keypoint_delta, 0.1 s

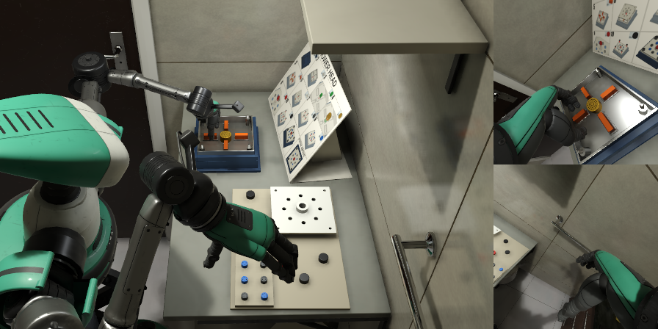R 8 669 491, 0 100 0, 100 0 1, 96, tips 15 -12 123, 21 106 124, 4 106 125, -13 107 122, -28 104 102. L -94 1055 1258, 0 100 3, -9 3 -100, 41, tips 15 -19 124, 23 -75 126, 7 -75 125, -10 -40 63, -22 -40 56. Base. Camera 1154, 1 69 72, 100 -1 0

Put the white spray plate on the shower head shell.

R500500500 L514494473489501497511501502t500500500i500500500m500500500r500500502l500500502 B500500500
